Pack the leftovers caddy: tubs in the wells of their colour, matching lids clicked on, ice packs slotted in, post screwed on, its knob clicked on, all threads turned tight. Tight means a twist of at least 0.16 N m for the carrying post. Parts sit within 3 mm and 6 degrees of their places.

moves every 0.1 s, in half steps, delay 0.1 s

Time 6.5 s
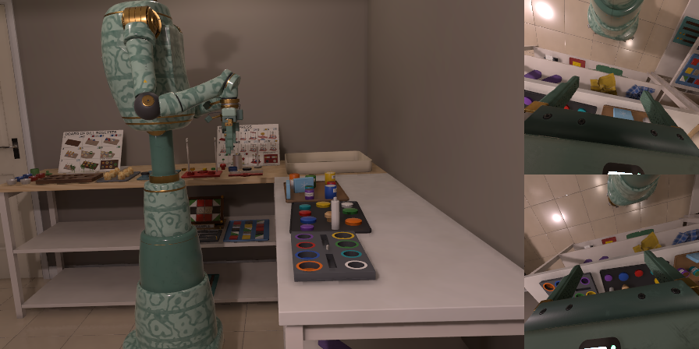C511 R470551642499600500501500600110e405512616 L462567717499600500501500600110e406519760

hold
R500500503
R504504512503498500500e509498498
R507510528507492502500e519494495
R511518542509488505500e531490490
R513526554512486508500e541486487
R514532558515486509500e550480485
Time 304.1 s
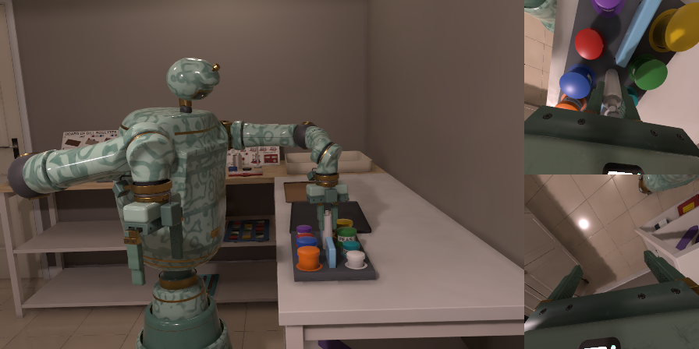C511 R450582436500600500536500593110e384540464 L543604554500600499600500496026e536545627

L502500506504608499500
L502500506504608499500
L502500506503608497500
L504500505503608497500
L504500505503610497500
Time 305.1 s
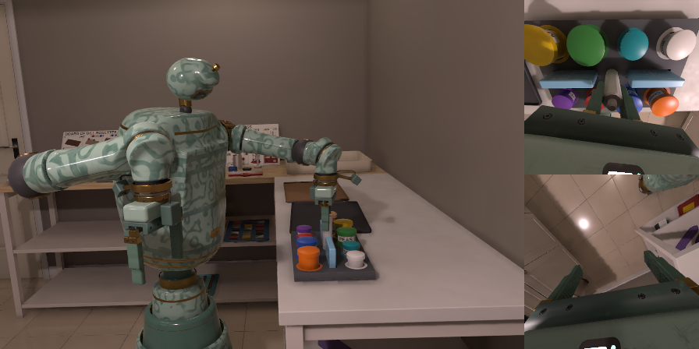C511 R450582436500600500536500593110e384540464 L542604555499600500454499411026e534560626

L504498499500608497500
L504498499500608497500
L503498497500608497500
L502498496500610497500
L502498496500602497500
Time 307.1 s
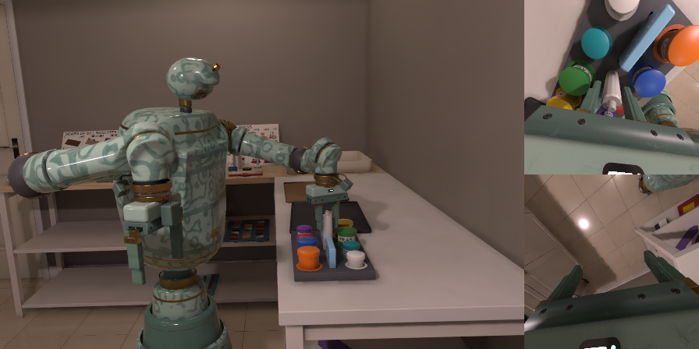C511 R450582436500600500536500593110e384540464 L543604555500600500414500449038e533562625

L500498500500394500500e506478501
L500498500499394498500
L498500501497392500500
L500498500497392500500
L500498500500394500500
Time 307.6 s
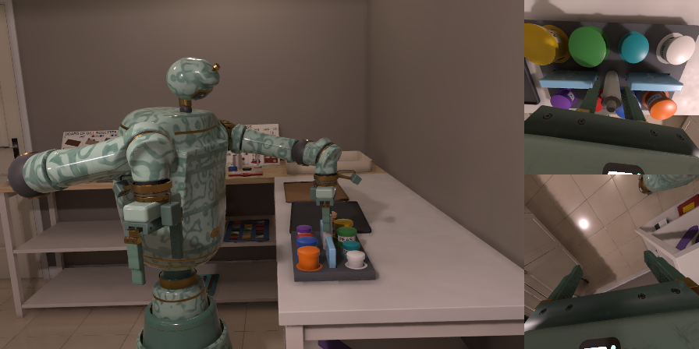C511 R450582436500600500536500593110e384540464 L543604555500600500497500400038e535555627

L500498500500394500500
L500498500500392500500
L500500500499392498500
L500500500499392498500
L500498500497394500500
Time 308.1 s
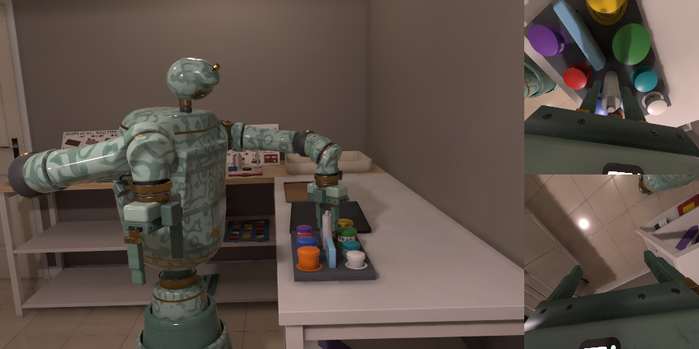C511 R450582436500600500536500593110e384540464 L543604555501600500583500444038e536548626

L501498502498394501500
L500498503500394500500
L500498503499392498500
L500498500499392498500
L501498502498394501500
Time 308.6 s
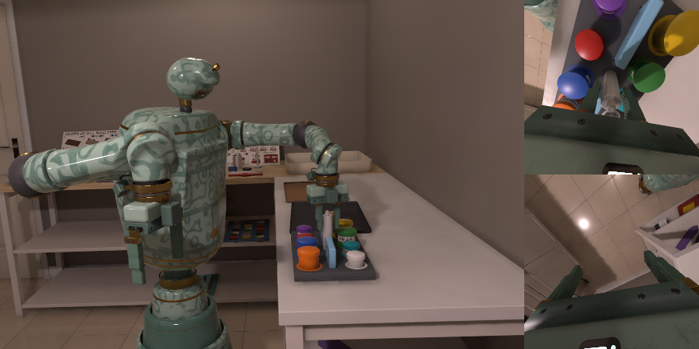C511 R450582436500600500536500593110e384540464 L543604555501600500592499540038e536540626

L501498502497394500500
L500500503499392498500
L498500501500394500500
L498498501500394500500
L501498502499400498500
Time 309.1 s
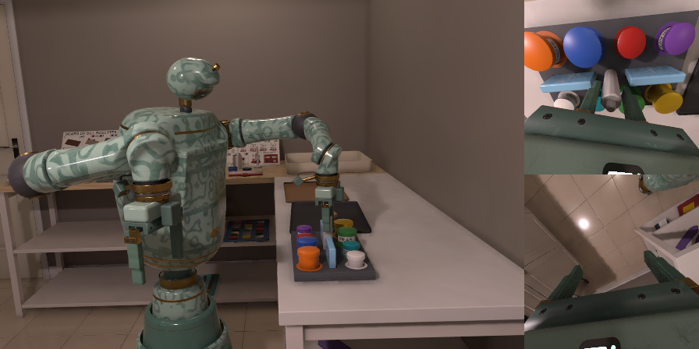C511 R450582436500600500536500593110e384540464 L543604555500600500516500599038e535532624

L500498503499438498500
L498498501498478501500
hold
L500500500500500500462
hold
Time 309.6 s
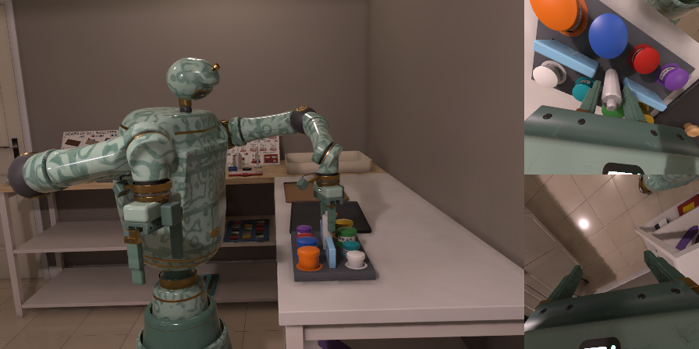C511 R450582436500600500536500593110e384540464 L543604555500600500477500597038e535530624

hold
hold
L498498501500508500500
L498500501500546500500
L498500501500586500500
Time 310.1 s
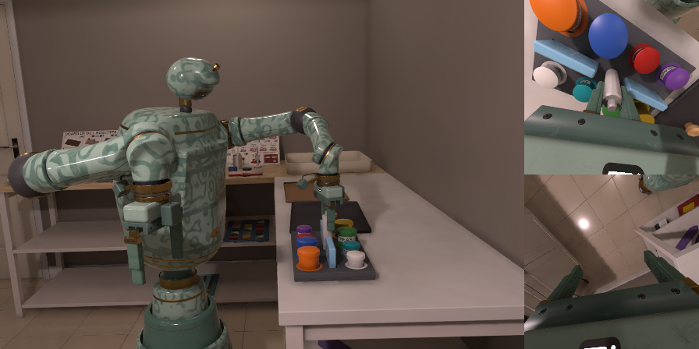C511 R450582436500600500536500593110e384540464 L543604555500600500484500599026e535531624

L498500501500604500500
L498500501501608502500
L497500503503608500500
L497500503503608500500
L498500504503608500500
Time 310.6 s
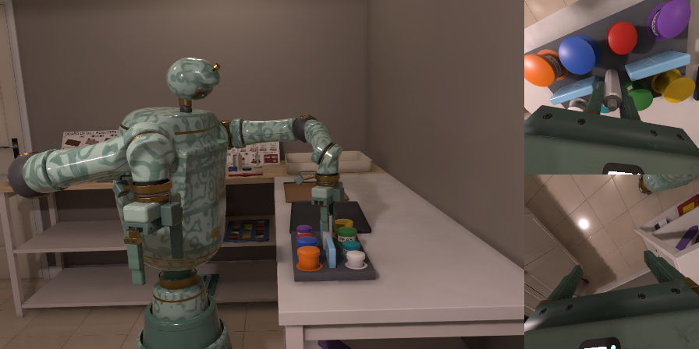C511 R450582436500600500536500593110e384540464 L543604554500600499572500570026e536539626

L498500504503608500500
L498500504503608500500
L499500506503608500500
L499500506504608499500
L499500506504608499500
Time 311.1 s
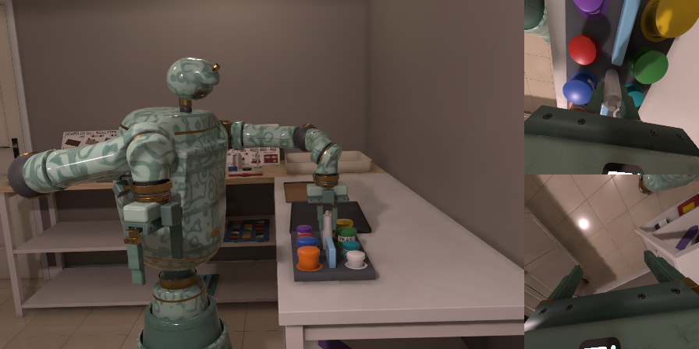C511 R450582436500600500536500593110e384540464 L542604554500600499597500476026e536547627

L502500506504608499500
L502498506503608497500
L504498505503608497500
L504498505503608497500
L504498505503608497500
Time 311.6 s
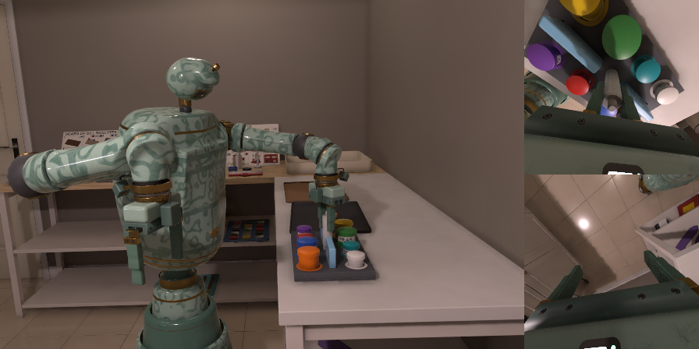C511 R450582436500600500536500593110e384540464 L542604555499600499532499405026e535554627

L505498503503608497500
L504498502503608497500
L506498501502608496500
L506498501500608497500e491530492
L504498499500608497500
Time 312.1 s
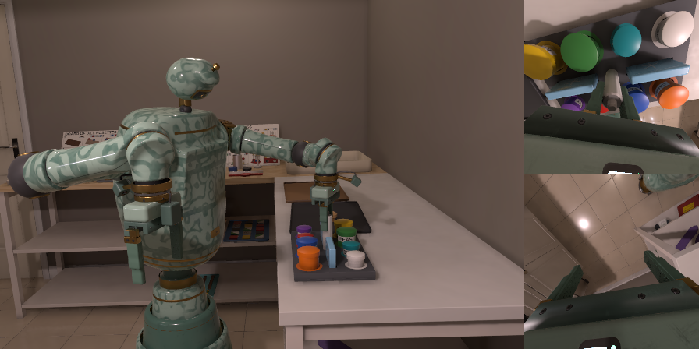C511 R450582436500600500536500593110e384540464 L542604555499600500437499422026e534562626

L504498499500608497500
L503498497500608497500
L503498497500608497500
L502498496500600497500e486528486
L502498496500562497500
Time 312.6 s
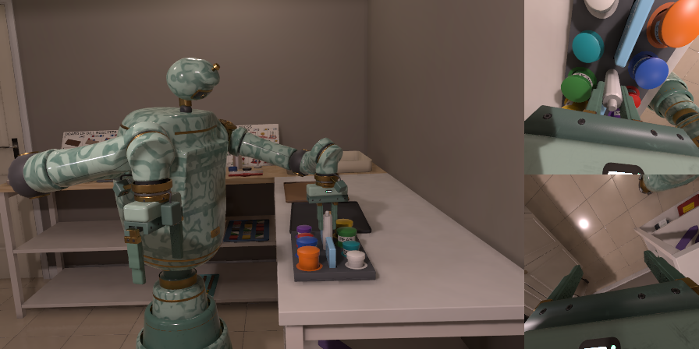C511 R450582436500600500536500593110e384540464 L543604556499600500401499511026e531569624

L499498496500524497500
L499498496
hold
L499498496500500497512
hold
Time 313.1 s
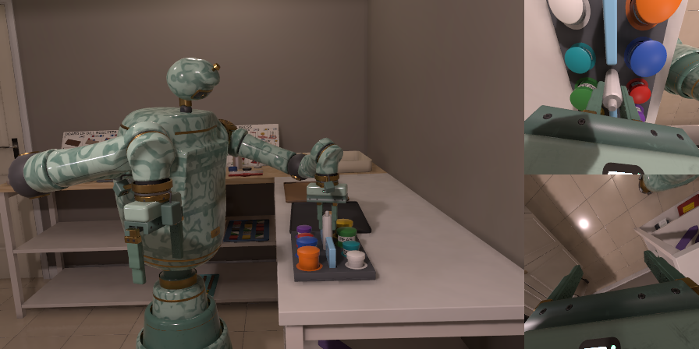C511 R450582436500600500536500593110e384540464 L543604556499600500404499530026e530569623

hold
hold
L500498503500492500500
L498498501500456500500
L500500500499416498500
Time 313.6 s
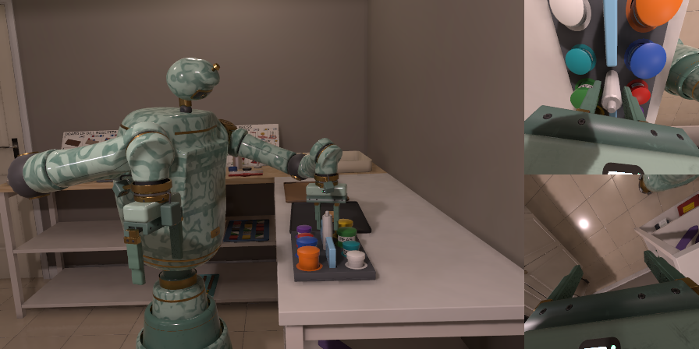C511 R450582436500600500536500593110e384540464 L543604555500600500403500523038e531568623

L498500501499396498500
L498498501497392500500
L498498501498392501500
L498500501498394501500e507480505
L500500500499394498500
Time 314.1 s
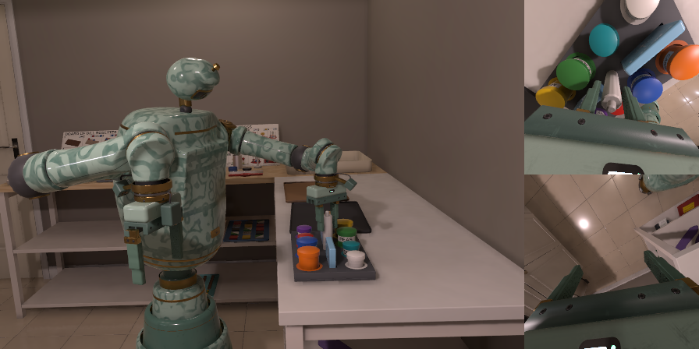C511 R450582436500600500536500593110e384540464 L543604555500600500426500433038e534561626

L500498500499394498500
L500498500500394500500
L500498500500392500500
L500498500499392498500
L498498501499394498500
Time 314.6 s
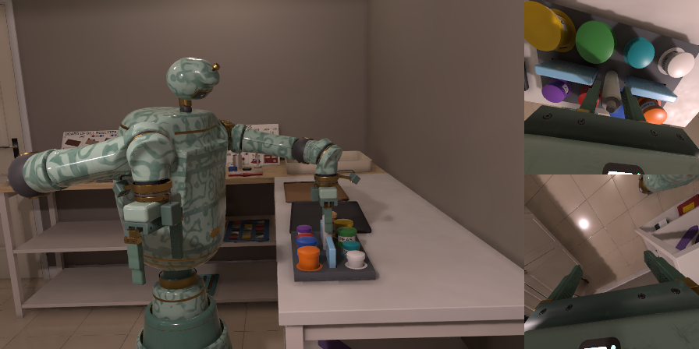C511 R450582436500600500536500593110e384540464 L543604555500600500517500401038e535553626

L498500501498394501500
L500500500498394501500
L500498500499392498500
L501498502499392498500
L501498502500394500500
